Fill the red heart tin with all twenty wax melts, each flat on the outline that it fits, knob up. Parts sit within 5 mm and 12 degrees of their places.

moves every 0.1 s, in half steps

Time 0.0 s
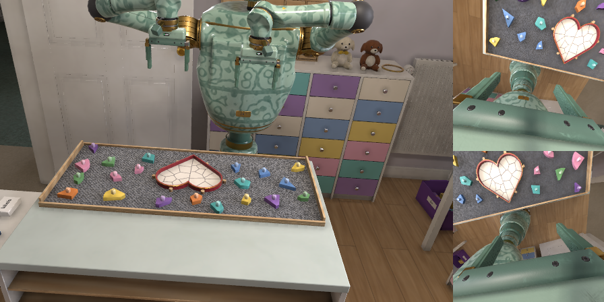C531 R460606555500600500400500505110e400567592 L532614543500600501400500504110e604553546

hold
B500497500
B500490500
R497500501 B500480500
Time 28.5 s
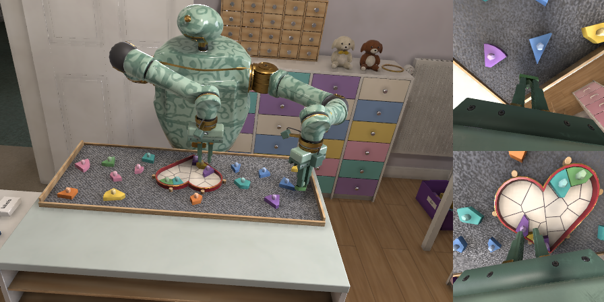C531 R491671517499600500400499500020e429593539 L567670489500600500581500559013e604630551

R412496505500466500500 L401484536500472500500
R395496507500460500500 L384490542502466501500
R391496509500458500500 L379492546502464501500
R391498509500458500500 L379494546501464503500
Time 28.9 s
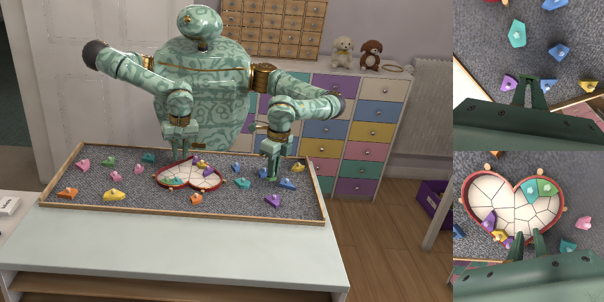C531 R470670518500600499404500471020e408593542 L544668499500600501564499577013e600626546

R391498509502458501500 L379496546499464502500
R389500508501458503500 L378498545500464500500
R389502508501458503500 L378500545502466501500
R389502508500458500500 L379500546501466503500e428484457
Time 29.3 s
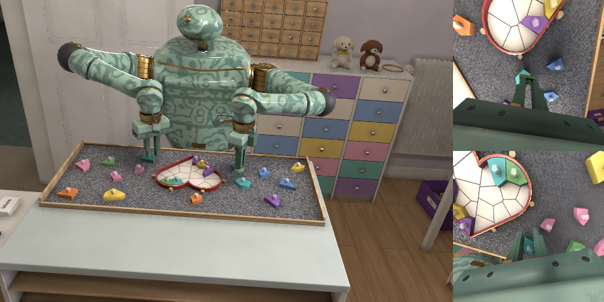C531 R447670521500600500418500443020e386598549 L518668509501600501542499591013e588620537

R391502509500458500500 L380502545501464503500
R391504509501458503500 L380504545500464500500
R390506507501458503500 L379506546500464500500
R402510506501464503500 L392506540499468502500
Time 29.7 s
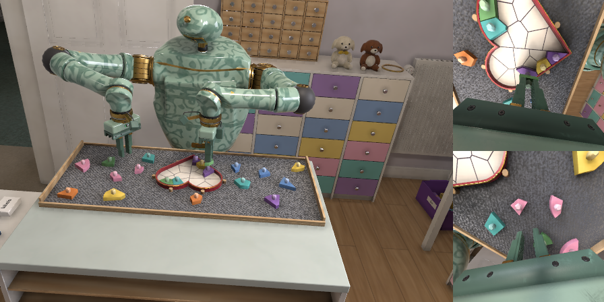C531 R424671523500600500438500421020e367606563 L493669519501600501517499599013e568615530

R423512507499472502500 L416504530501476503500
R453510506499482502500 L448502519501486503500
R480504503501492503500 L479502509
L496500502499498502500
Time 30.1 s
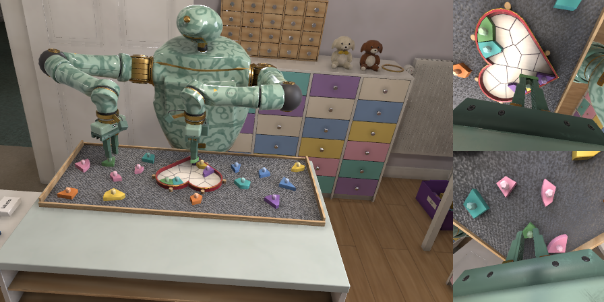C531 R415673524500600500448500415020e361611570 L484670523500600501508499600013e557613528

hold
R502498501500500500500
hold
R496506502 L500508500
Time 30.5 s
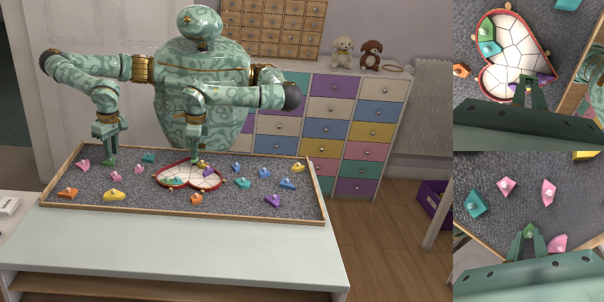C531 R415673524499600500448500415020e361611570 L484670523500600501507499600013e557613528

R489518507 L499524502
R485526510 L498534503
R486526508 L499532502
R492520507 L501524503
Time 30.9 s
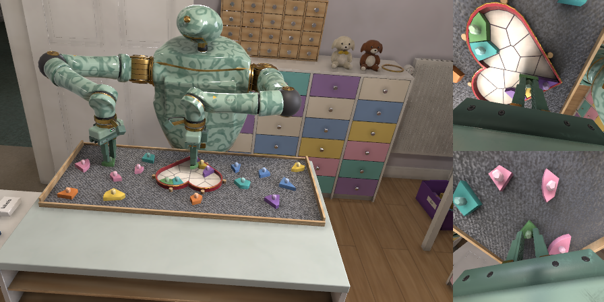C531 R413678526499600500448500415020e359614572 L484677523500600501507499600013e557617527

L504516505
L505508503
R500498500
L500500500
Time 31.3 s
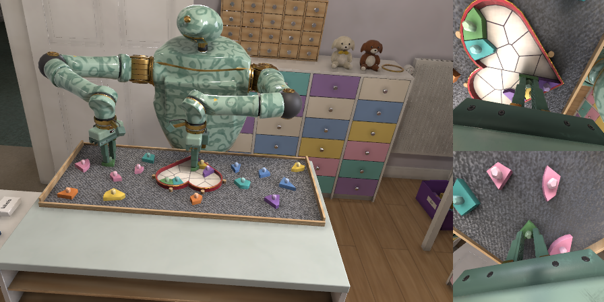C531 R413679526499600500448500415020e359615573 L485678524500600501508499600013e558619527

hold
hold
R502498501500500500489 L501498503501500498510
L501498503501500498507
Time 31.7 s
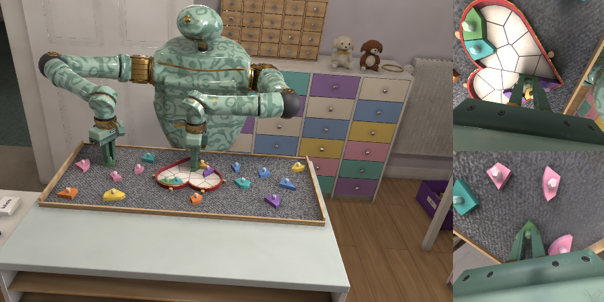C531 R413679526499600500448500415013e359615572 L485678524501600501508499600023e557619527

hold
R499500502 L500500500
R499484502 L500486500
R499456502 L500460500499500502500
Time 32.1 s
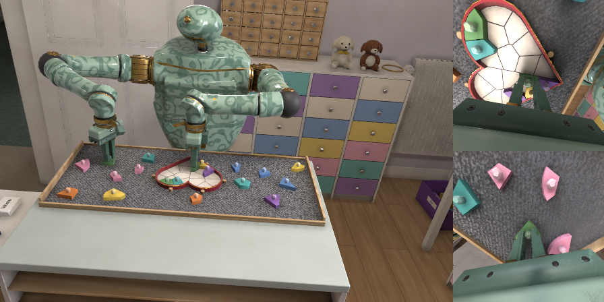C531 R412677526500600500448500415013e359614573 L484676523501600501508499600020e557618527

R514444499500490500500 L512452500499504502500
R537456496500472500500 L532470497500512500500
R568474490500452500500e538474453 L559490490500520500500e554514510
R597486486500430500500 L583498483500530500500
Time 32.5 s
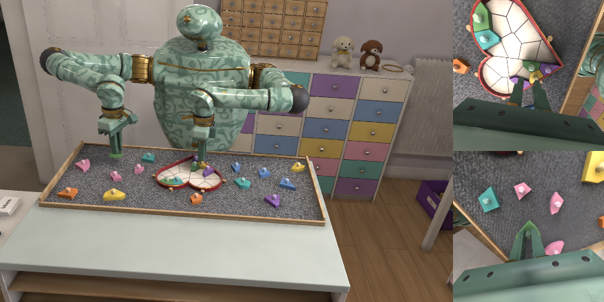C531 R422669524499600500471500404013e363609568 L493671522500600501518499598020e564616529

R616490483500416500500 L600496481500534500500
R620492483498412499500 L605496481500536500500
R620494483499414497500 L602498482501538498500
R619496485499414497500 L599498483501538498500
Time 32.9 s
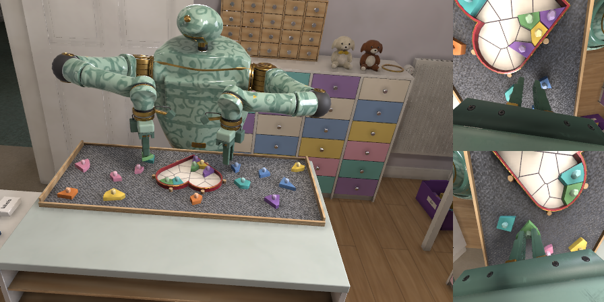C531 R447667519499600500534501406013e380608550 L515670517500600501544499590020e583620535

R620498483500412500500 L599500483501536498500
R620500483498412499500 L602500482498536499500
R618502482499412497500 L602502482498536499500
R618504482499412497500 L600504481501536498500
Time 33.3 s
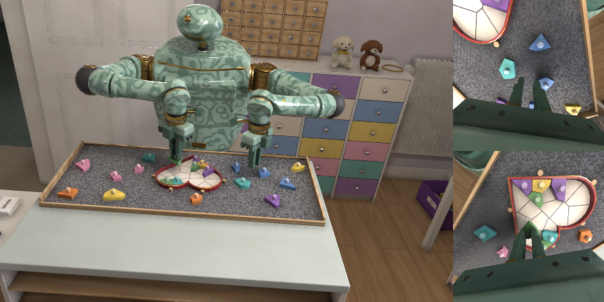C531 R473668515499600501584501446013e401612537 L536671512499600501567500575020e598625545

R618506482498412499500 L600506481501536498500
R618506482498414499500 L602506482500538500500
R606506484498422499500 L591506485498534499500
R581506486498440499500 L569510488498526499500
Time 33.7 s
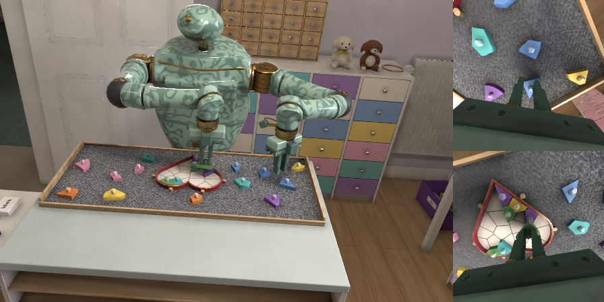C531 R496669511498600500600502502013e426619532 L556672508499600501583500556020e608629556

R549506491498462499500 L542508492499516497500
R519502495498482499500 L517504498
hold
L499498502500500500500
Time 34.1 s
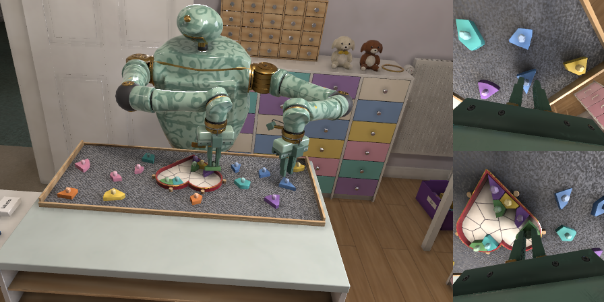C531 R500669510499600500599501515013e433622532 L560673507500600501586500551020e610630558

R499500502
hold
R499508502 L499506497
R500524500 L500518491
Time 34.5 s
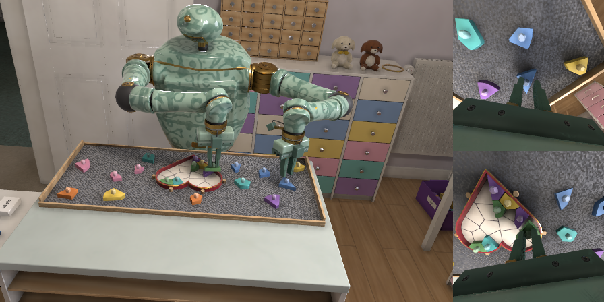C531 R500671510499600500599501515013e433622532 L560674507500600501586500551020e610630558

R500534500498500499500 L504526489
R500532500 L506526490
R500524504 L503518495e498518499
R501516507 L501508498
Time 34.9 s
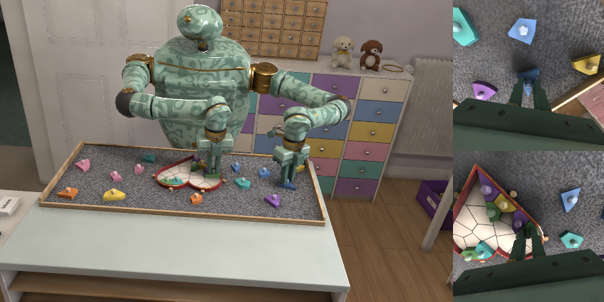C531 R500677510499600499599501515013e432627532 L560679505500600501586500551020e610634557

hold
R501502503
hold
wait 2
R499498502500500500510 L499498502500500500489
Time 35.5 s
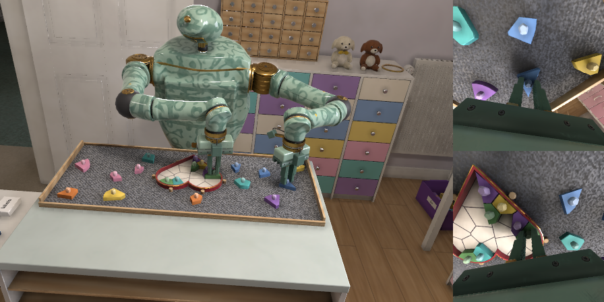C531 R501678511499600499599501515013e432628532 L561679504500600501586500551020e610634557

R499498502500500500507
hold
hold
R500486500 L500484500
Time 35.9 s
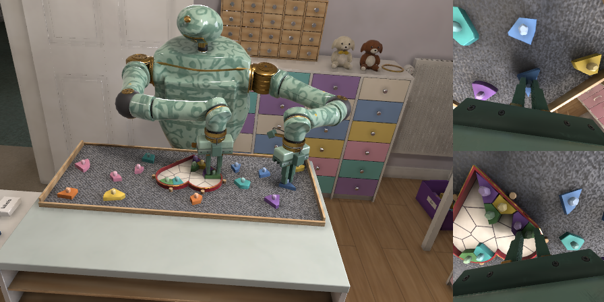C531 R501678511499600499599501515022e432628532 L561679504500600501586500551013e610634557

R500460500 L500456500
R488452500501508498500 L488444505499492502500
R469470498501522498500 L465456512500478500500
R441490494500540500500 L434474520500460500500
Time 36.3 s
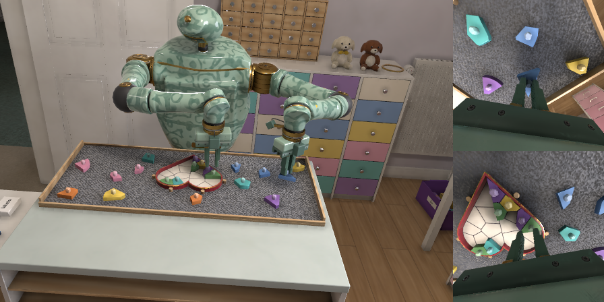C531 R498671511500600499600500507020e429623532 L558670506499600500582500558013e609629556

R418496490502558501500 L407484525500442500500
R403496488502568501500 L393490531500430500500
R398494490500572500500 L386492534502426501500
R399496488500572500500 L386494534501426503500
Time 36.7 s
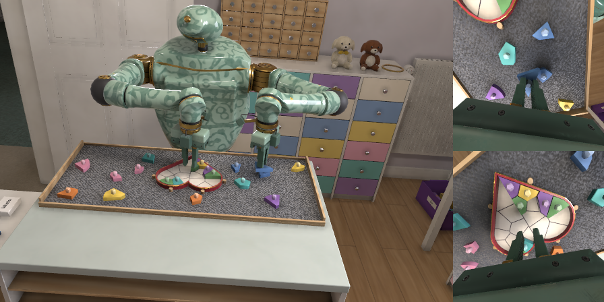C531 R479670509500600499592500461020e411618534 L537668512500600501546499589013e600623546

R400498489502572501500 L387496532499426502500
R400500489502572501500 L387498532499426502500
R399500488500572500500 L387498532501426503500
R399502488500572500500 L386500534501426503500
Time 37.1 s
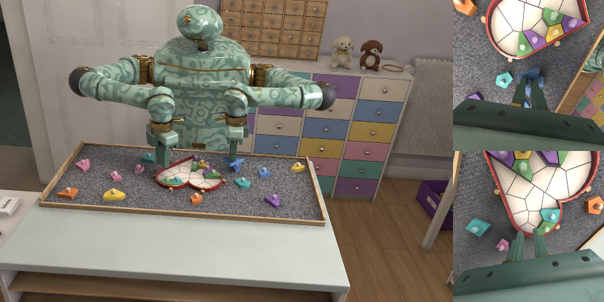C531 R457670506500600500559500419020e393614540 L513668519501600500494500600013e584614536

R399502488502570501500 L386502534502426501500
R400504489501570503500 L387504532501426503500
R400506489499572502500 L385504531499426502500e393468478
R411508491500564500500 L398504529499434502500
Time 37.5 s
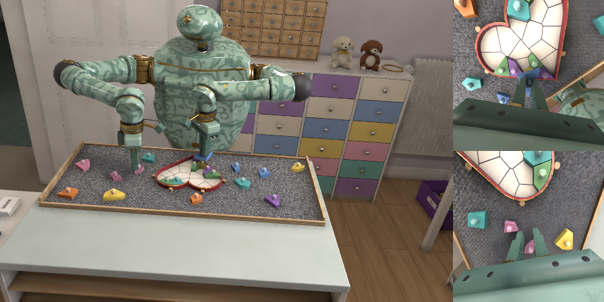C531 R436672505500600500510500401020e379612549 L490669527501600501443500582013e562605530

R429510492500550500500 L419504525499448502500
R457508494502530501500 L450504515501466503500
R485502498499512502500
R499500502499502502500 L496498502
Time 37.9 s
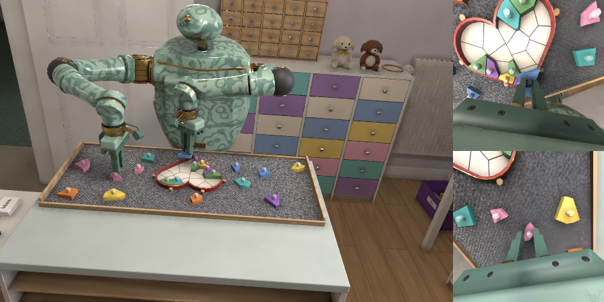C531 R425673503500600500485500401020e374613554 L478670531501600501423500564013e550602530

L499498502
hold
R495506501500500500500 L500508500
R487518502 L501524498
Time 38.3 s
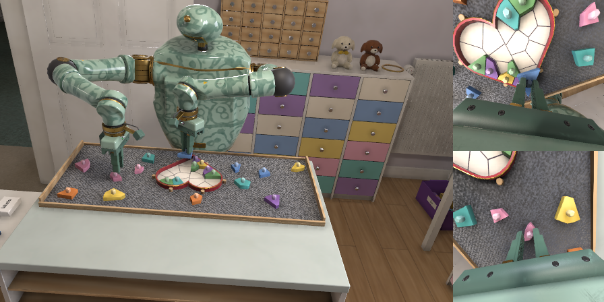C531 R425674504499600500485500401020e374613554 L478670531500600501423500564013e550603530

R484526504 L500534500
R485526503 L499532502
R489518503 L502524504
L503516506
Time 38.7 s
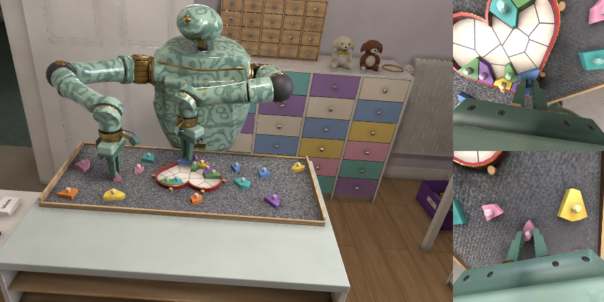C531 R422679504500600500485500401020e372616555 L478677531500600501424500564013e550607529

L503508506
L501502505
R500500500
hold
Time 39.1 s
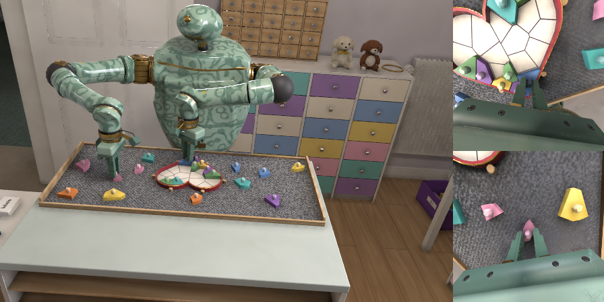C531 R422679504499600500485500401020e372616555 L478678532500600501424500564013e550607528

hold
R501498503500500500489 L500500500500500500510
L500500500500500500507
hold
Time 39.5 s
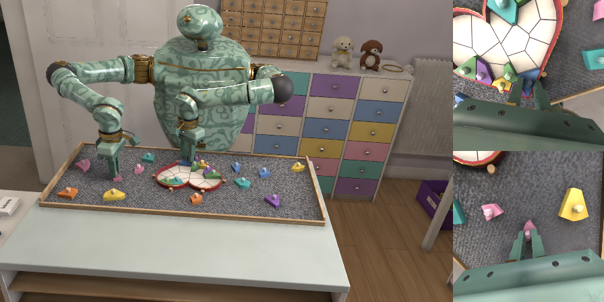C531 R422679504499600500485500401013e372616555 L478678531500600501424499564020e550607528

hold
R500484500 L501484503
R500456500 L501458503
R506444501500488500500 L508452502500502500500
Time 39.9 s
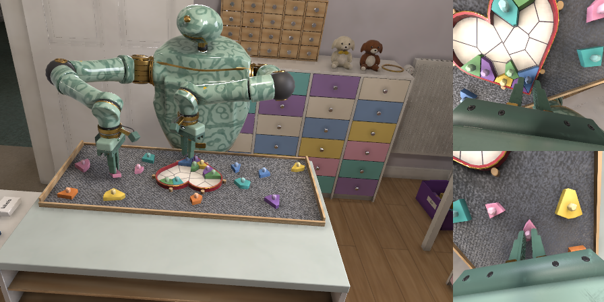C531 R422673504500600500486500401013e372614556 L479673532500600501424499565020e550605529

R519456504500468500500 L519472499500504500500
R533474503500440500500 L535492495500510500500
R546486503502414501500 L551498492500514500500
R557492505500398500500 L560496492500516500500
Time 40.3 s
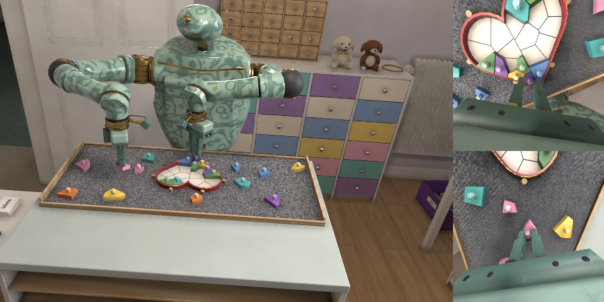C531 R429668504499600500535501406013e375613553 L487671530500600501429499570020e557603530

R559494506500394500500 L562496492500518500500
R559496506500394500500 L562498492500518500500
R557498505498394499500 L562500492498516499500
R559500506498392499500 L562502492498516499500
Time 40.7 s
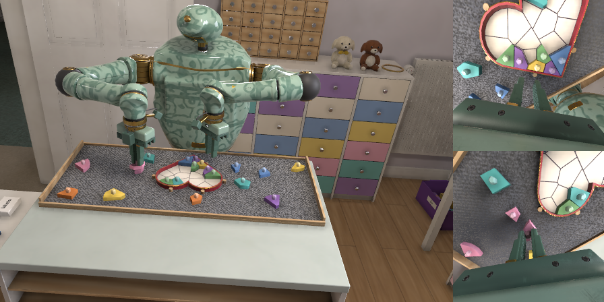C531 R442668505499600500591501459013e382618546 L500671528500600500438499579020e571606533

R557502505500392500500 L561502491501518498500
R558504503500394500500 L561504491501518498500
R558504503500394500500 L561506491500516500500e554526522
R552504506500406500500 L554508494500514500500
